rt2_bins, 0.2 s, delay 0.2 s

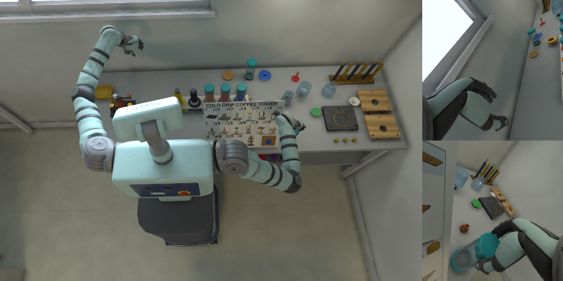R 289 -593 145, 0 0 -100, 26 -97 0, 54, tips 13 8 105, 18 74 106, 3 75 105. L 651 193 359, 0 0 -100, -83 56 0, 40, tips 13 -13 105, 18 -66 105, 4 -65 105. Base. Camera -308 -159 1419, 40 0 -92, -3 -100 -1

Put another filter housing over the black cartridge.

0 128 128 156 128 128 128 135 128 128 128 128 128 128 128 128 128 128 128 128 128 128 128 128 128 128 128 128 128 128 128 128 128 128 128 128
